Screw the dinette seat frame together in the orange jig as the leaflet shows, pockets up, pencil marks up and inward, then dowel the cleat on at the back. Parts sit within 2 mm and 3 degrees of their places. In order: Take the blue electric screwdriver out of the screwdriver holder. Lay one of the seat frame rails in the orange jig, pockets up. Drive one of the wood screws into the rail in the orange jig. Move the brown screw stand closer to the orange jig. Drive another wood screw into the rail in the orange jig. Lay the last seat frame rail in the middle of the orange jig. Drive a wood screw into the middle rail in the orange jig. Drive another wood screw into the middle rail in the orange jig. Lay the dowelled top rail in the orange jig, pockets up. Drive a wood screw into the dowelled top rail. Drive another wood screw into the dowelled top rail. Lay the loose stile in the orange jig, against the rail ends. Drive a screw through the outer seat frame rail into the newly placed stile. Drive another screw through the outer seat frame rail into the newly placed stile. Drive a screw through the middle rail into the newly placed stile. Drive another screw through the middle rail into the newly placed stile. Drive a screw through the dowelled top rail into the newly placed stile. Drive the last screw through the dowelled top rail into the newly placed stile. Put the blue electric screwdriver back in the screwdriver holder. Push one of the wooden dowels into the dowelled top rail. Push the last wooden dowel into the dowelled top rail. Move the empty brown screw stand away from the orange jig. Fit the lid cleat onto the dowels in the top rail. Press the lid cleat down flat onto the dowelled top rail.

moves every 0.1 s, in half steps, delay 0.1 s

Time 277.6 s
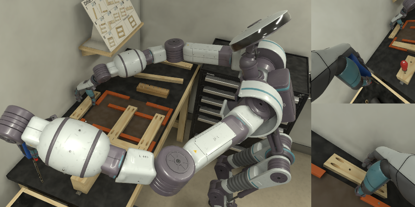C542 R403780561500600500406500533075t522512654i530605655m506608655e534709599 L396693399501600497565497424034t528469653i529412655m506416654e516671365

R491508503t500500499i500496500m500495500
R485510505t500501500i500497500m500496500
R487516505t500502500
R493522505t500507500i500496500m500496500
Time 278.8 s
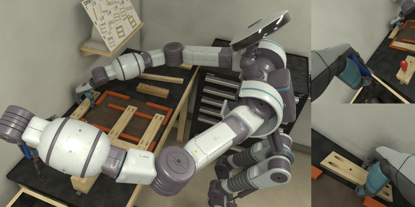C542 R401787562501600499406501533064t521516653i530599655m506600655e533713594 L397692399501600497565497424034t528469653i529412655m506416654e516671365

Rt501506500i500497500m500498500
Rt501510499i500495499m500497499
Rt501512499i500494499
R499512503m500497499
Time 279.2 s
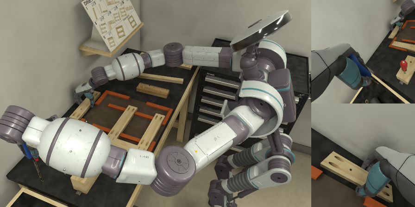C542 R401787562501600499406501533056t521520653i530595654m506597654e532713594 L397692399501600497565497424034t528469653i529412655m506416654e516671364

Rt501511500i500496500m500497500
Ri500495500
Rt501510500i500493500m500497500
Rt502521497i500486498m500493499
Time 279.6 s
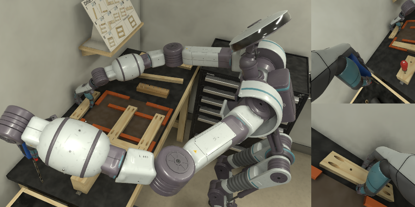C542 R400788562500600500406500533054t521521653i530595655m506596654e533714594 L397692399501600497565497424034t528469653i529412655m506416654e516671365

Rt503533492i499478495m500489497
Rt503534491i499478495
Rt503536491i499476495m500487497
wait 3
R508482497 L512490491500494500500
R515458495e507472525 L523480481503488501500
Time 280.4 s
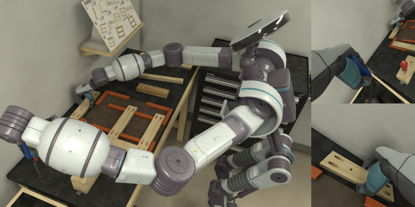C542 R400788562500600500406500533052t521522653i529594655m505595654e533714595 L397693399501600497565497424034t528469653i529412655m506416654e517671364

R526428490 L538468471505482502500
R535416485 L546464468505478502500
R536428483500494500500 L540470471504482501500
R533450480499488498500 L527480480504488501500
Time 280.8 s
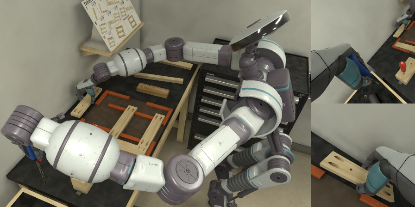C542 R406774560499600500406499533052t521522653i529594655m505594654e536706603 L404687393500600500575500434034t528469653i529412655m506416654e525673356

R532480478499480498500e516486532 L512492491502494499500
R534498471499474498500e517494530
R540506462499476498500e518502527
R544506457499482498500e514506521
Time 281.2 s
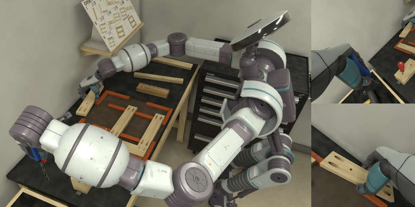C542 R414770553500600501401499517052t521522653i529594655m505594654e539705610 L406685392500600501577501437034t528469653i529412655m506416654e527674354

R536502459499496498500e505502509
R523494468497512499500
R509492473497524499500
R503498480500528500500t502536490m501488497
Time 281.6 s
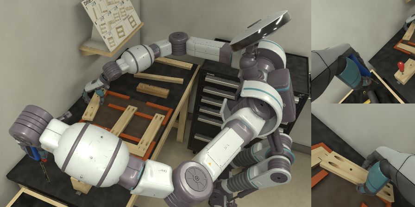C542 R419770547500600500402500520052t521522653i529594655m505594654e539705610 L407685392500600501577501437034t528469653i529412655m506416654e527674354

R500512483500526500500
R500528487500520500500
R500540494
R500540500502504499500e496514489
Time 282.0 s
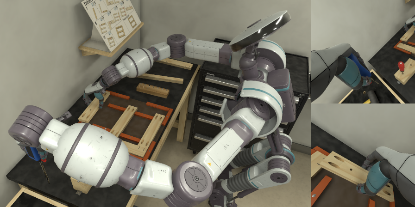C542 R419775543500600499407500536052t520522653i529594655m506595654e537708605 L407685391500600501577501437034t528469653i529412655m506416654e527674354

R500526500
R502508499
R502500499
hold
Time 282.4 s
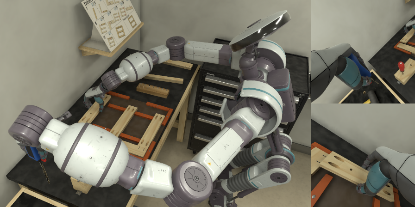C542 R419779544500600500407500536052t520522653i529594655m506595654e537709604 L406685392500600501577501436034t528469653i529412655m506416654e527674354

hold
hold
hold
R502498499
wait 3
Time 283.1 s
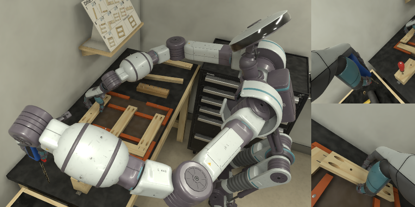C542 R420779543500600500407500536052t520522653i529594655m506595654e537709604 L407685392500600501577501437034t528469653i529412655m506416654e527674354

R500506500497502499500
R500514500
R500518500
R501516502498500501500
R503516501
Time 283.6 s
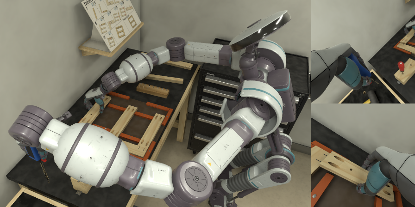C542 R419782543501600499407501537052t520522653i529594655m506595654e537711604 L406685392500600501577501437034t528469653i529412655m506416654e527674354

R502516499
R499516496
R498514494
R499508496
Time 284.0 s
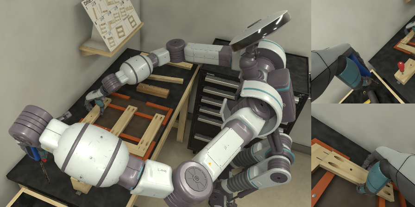C542 R419785543501600498407501537052t520522653i529594655m506595654e537714603 L407685392500600501577501437034t528469653i529412655m506416654e527674354

hold
hold
R502500499t502527494i500482496m500490498 L503500525500502500500
Rt500509499i500494499m500497499 L506504551500508500500
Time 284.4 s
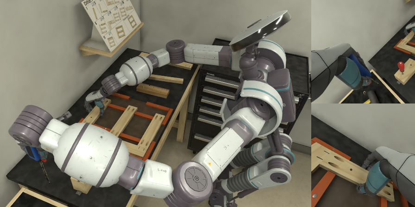C542 R419786543501600498407501537052t520522653i529594655m506595654e537714603 L407685392500600501577501436034t528469653i529412655m506416654e527674354

Rt500499500i500501500m501500500 L510506586500514500500
R500500500m500501500 L514508610500516500500e484492514
Rt500499500 L518512625500520500500e483492517
R500496500i500501500m500501500 L521512629500520500500e480494520
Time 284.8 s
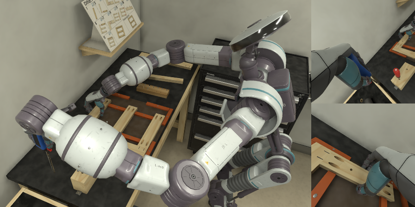C542 R419786543501600498407501537056t520520653i529596655m506596654e537714603 L408687411500600501571500429034t528469653i529412655m506416654e524673357

R500474500t500498500i500503500m500503500 L522514632502520499500e472490527
R503452501t501493500i500507500m500506500e499470509 L525514633502522499500e471492532
R503430503t501492500i500508500m500508500e500458513 L527512633502522499500e468492535
R506430506t501495500i500504500m500505500e503460514 L531512631502520499500e468490535
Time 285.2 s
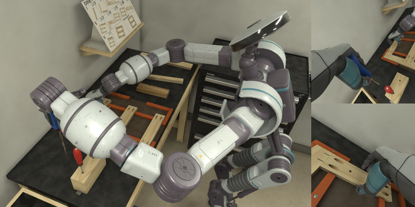C542 R419779543500600498407501537065t520516653i529600655m505601655e537708604 L413691438500600501559500419034t528469653i529412655m506416654e517671363

R519448523499496498500m500501500 L532516631502520499500e467492538
R532464546500494500500 L534514630500520500500e467492539
R553482576500490500500t500501500 L538516629500520500500e466494542
R571496596500486500500 L543514631502520499500e467492544
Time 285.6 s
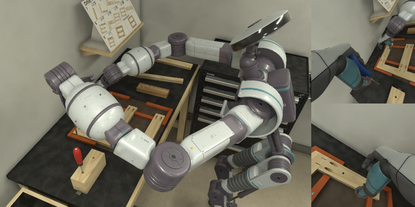C542 R424769549500600499406501534071t521512653i529603655m505604655e543704615 L419694465501600500547500412034t528469653i529412655m506416654e510670371

R581500611499486498500 L548514627502518499500e466494546
R583504612499486498500 L553514623502518499500e466492548
R584504614499486498500i501500500 L558516619502518499500e468494548
R583506612499484498500 L561518616502516499500e469494549
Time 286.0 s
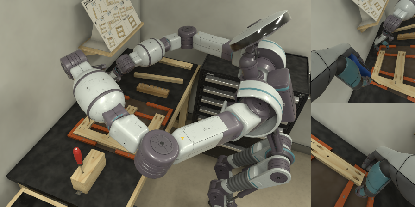C542 R440769572500600499403500525070t521513653i529603655m505603655e563704636 L429698492501600501534500406034t528469653i529412655m506416654e503668381

R584504614499484498500 L566518617501516502500e472490551
R586506614499486498500 L567520616500516500500e472490553
R586504614499486498500 L569516615502516499500e471490560
R583502612499486498500 L569516613502514499500e470492564
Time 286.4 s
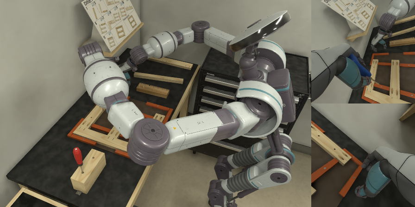C542 R457770595500600500401500514070t521513653i530603655m505603655e586702652 L442702516501600500523500403034t528469653i529412655m506416654e496666393

R585506612499486498500 L572520612500514500500e471496566
R583504612499488498500 L571518613502514499500e470492577
R585502612500488500500 L572518612502514499500e473492578
R587506611500488500500 L572522610502514499500e475490584
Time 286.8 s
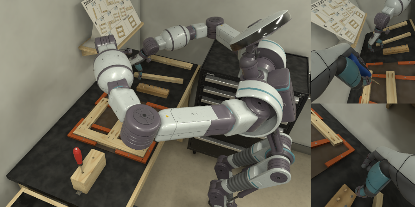C542 R474771619501600500400501504070t521513653i530603655m505603655e610701661 L457707540501600500513500401034t528469653i529412655m506416654e490664408

R585502612500488500500 L574518611502514499500e478488587
R587506611499488498500 L574520611500514500500e479494595
R587506611499488498500 L574520609500514500500e482500596
R584502610497488499500 L572518612503514501500e487496598
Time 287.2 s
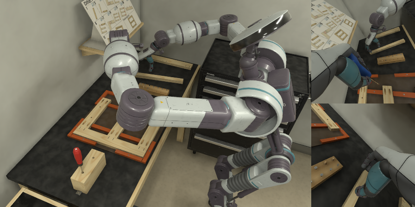C542 R492772643500600501400500495070t521513653i530603655m505603655e631699665 L472712564502600500503500400034t528469653i529412655m506416654e485663428

R584504608497488499500 L574518609503512501500e491496603
R586506609500488500500 L575520607502512499500e495498604
R586504609500488500500 L570516600502512499500e499502596
R588508608500490500500 L562518588500510500500e502506593
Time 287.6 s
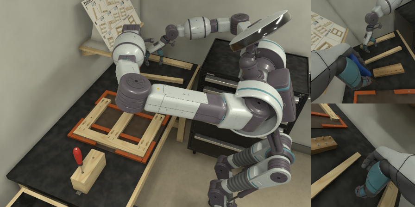C542 R509773666500600501401500486070t521513653i530603655m505603655e648697665 L487716587502600500494500400034t528469653i529412655m506416654e484662449

R584504610500490500500 L546510568503506501500e504504569
R586506607499488498500 L530508547503504501500e504500547
R586504607499488498500 L514502521
R585502605502490499500 L506496504502502499500
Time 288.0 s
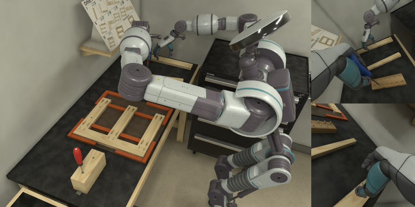C542 R526774689500600500402500478070t521513653i530603655m505603655e657696664 L496718601501600500489500401034t528469653i529412655m506416654e485662461

R580508599502490499500
R571504589500492500500 L499498498
R553504570500494500500
R539504548502496499500
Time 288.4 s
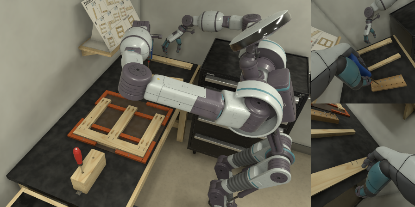C542 R542775709499600500404500472070t521513653i530603655m505603655e661697663 L496718600502600501489501401034t528469653i529412655m506416654e485663460

R519502523
hold
R497498499499500498500
R497500499
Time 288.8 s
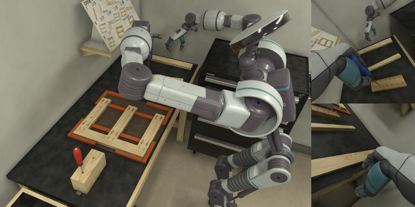C542 R546776714500600501404500471070t521513653i530603655m505603655e660697664 L496718600502600501489501401034t528469653i529412655m506416654e485663460

hold
hold
hold
hold
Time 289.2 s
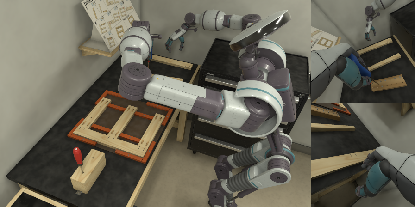C542 R546776714500600500404500471070t521513653i530603655m505603655e660697664 L496718600502600501489501401034t528469653i529412655m506416654e485663460

L501496497
hold
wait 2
L501514502
L499530504
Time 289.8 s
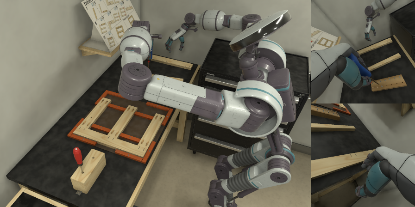C542 R545776714500600501404500471070t521513653i530603655m505603655e660697664 L496718600502600501489501401034t528469653i529412655m506416654e484663460

L498546505
R500500500 L496552506e496524506
L497550503499500498500e497518503
L500538500e498516505
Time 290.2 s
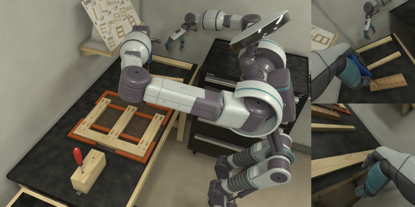C542 R545776714500600501404500471070t521513653i530603655m505603655e660697664 L495728601502600501489501401034t528469653i529412655m506416654e484668462

L502524499
L503518497
L501512497
L500506500
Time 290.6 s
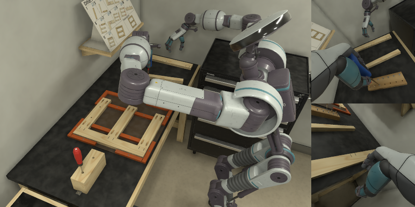C542 R546776714500600501404500471070t521513653i530603655m505603655e660697664 L496734601503600500489501401034t528469653i529412655m506416654e483671462

L499502503
L499502504
L496502506
L496504506
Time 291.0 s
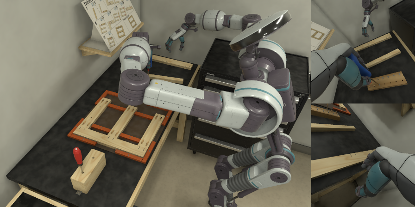C542 R546776714500600501404500471070t521513653i530603655m505603655e660697664 L495734602503600501489501401034t528469653i529412655m506416654e483671462

L496506501
L499506496
L500508494
L502508495
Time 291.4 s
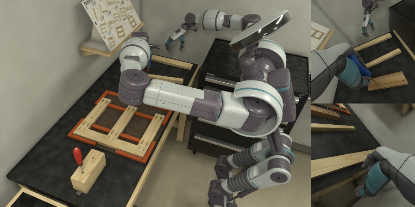C542 R546776714500600501404500471070t521513653i530603655m505603655e660697664 L495735602503600501489501401034t528469653i529412655m506416654e483672462

L503508497
L502508499
L500502500
L500494500
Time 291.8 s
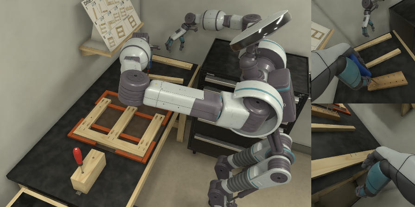C542 R546776714500600501404500471070t521513653i530603655m505603655e660697664 L495735601502600501489501401034t528469653i529412655m506416653e483672462

L500484500
L502472499e504478499
L502462499
L502456499
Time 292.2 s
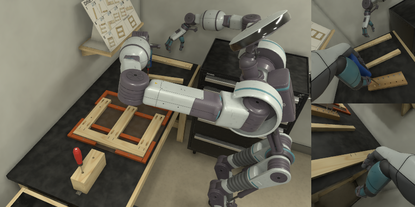C542 R545776714500600500404500471070t521513653i530603655m505603655e660697664 L495732601503600501489501401035t528469653i529412655m506416653e483669462

L500452500
L498446501
L500464500
L500486500
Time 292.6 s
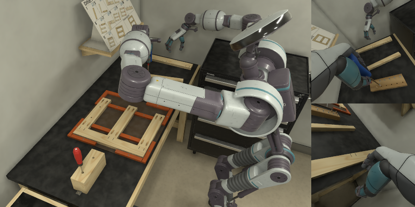C542 R546776714500600501404500471070t521513653i530603655m505603655e660697664 L495722601503600501489501401035t528469653i529412655m506416653e484666461

hold
hold
L499480496499500503500
Re502500499 L495464491498500505500e506470498
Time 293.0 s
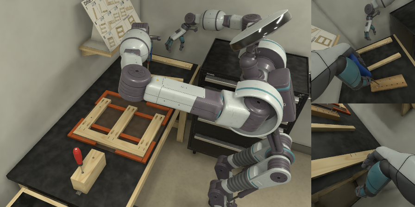C542 R546776714500600501404500471070t521513653i530603655m505603655e660697664 L495721601503600500489501401035t528469653i529412655m506416653e484665461

L484464478493500511500e508462493
L470482464486500516500e509460490
L452504445477498525500e512454485
L436520429472496534500e513450483
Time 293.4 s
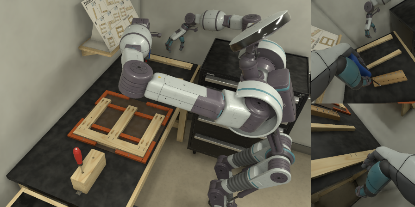C542 R546776714500600501404500471070t521513653i530603655m505603655e660697664 L490716595494600493489493401034t528469653i529412655m506416653e486656459

L426538420469494539500e514452484
L422544420468492541500e516452490
L423550423470488541500e515460499
L426550431471486538500e513468506
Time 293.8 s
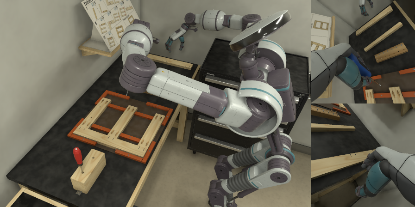C542 R546776714500600501404500471070t521513653i530603655m505603655e660697664 L474724578468590471499470405034t528469653i529412655m506416653e489648456

L435548445474484535500e511476519
L445544460479484529500e510486533
L451546477480482528500e509494550
L451550488479478529500e511502571
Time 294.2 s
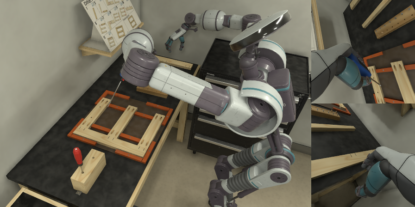C542 R546776714500600501404500471070t521513653i530603655m505603655e660697664 L460733566454575453518456412034t528469653i529412655m506416653e491645462

L449554501479476529500e508522586
L448558510479474529500e498560588
L447564519477470530500e494594596
L444568527476468532500e500612606
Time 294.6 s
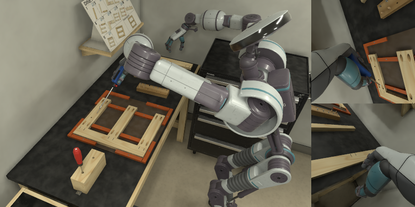C542 R546776714500600501404500471070t521513653i530603655m505603655e660697664 L449744565452557433543449425034t528469653i529412655m506416653e490656480

L444570533476468532500e514618616
L448572534477470530500e528614618
L454570525482474526500e530610595
L462576514486482520500e523618564
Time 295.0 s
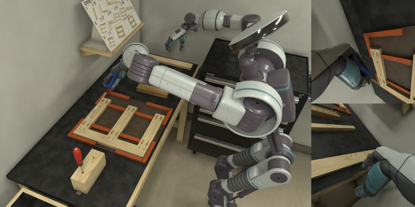C542 R545776714500600501404500471070t521513653i530603655m505603655e660697664 L438757570461535415569449448034t528469653i529412655m506416653e494679502

L474568499491490512500e510604528
L487552492e501570502
L495526493e496534495
hold
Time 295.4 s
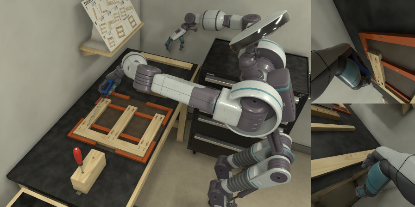C542 R545776714500600501404501471070t521513653i530603655m505603655e660697664 L433769569465528410575451456034t528469653i529412655m506416653e496695505

L503498501501502502500
hold
L500502500
L498510494e496516489
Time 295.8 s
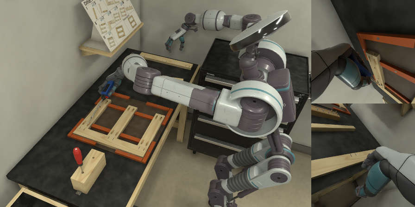C542 R546776714500600501404500471070t521513653i530603655m505603655e660697664 L433769570464528411575452455034t528469653i529412655m506416653e495695505

L497518486e491532482
L494520479
L489514474
L486510467
